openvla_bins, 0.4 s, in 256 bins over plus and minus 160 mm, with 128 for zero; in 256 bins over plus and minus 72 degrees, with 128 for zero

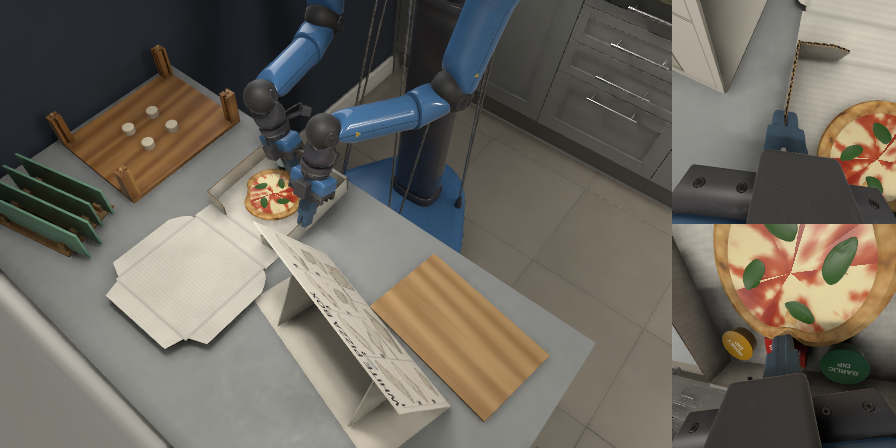R -97 -122 1390, 31 71 64, -71 -27 65, 0. L -70 -11 1292, -20 80 56, -77 -48 41, 2. Base. Camera 1109, -1 -56 -83

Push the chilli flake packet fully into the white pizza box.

126 130 126 128 128 128 0 128 128 128 128 128 128 1 128 128 128
